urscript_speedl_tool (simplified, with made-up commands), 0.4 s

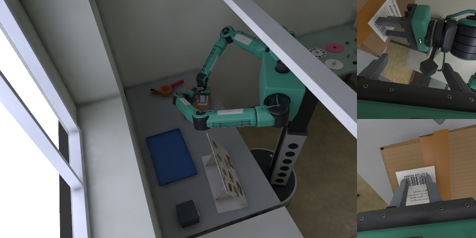R 60 1507 1490, -1 99 -13, -99 0 12, 36. L 35 1377 1420, 71 42 57, 33 -91 26, 110. Base. Camera 1635, -6 75 66, 100 8 0

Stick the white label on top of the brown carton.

right: speedl(in_tool([-0.058, -0.060, -0.194, 0.00, -0.01, 0.00]), a=5)
right: rq_move(107)
left: speedl(in_tool([0.000, 0.000, -0.001, 0.00, 0.00, 0.00]), a=5)
left: rq_move(0)
set_base([0.000, 0.000, 0.000])
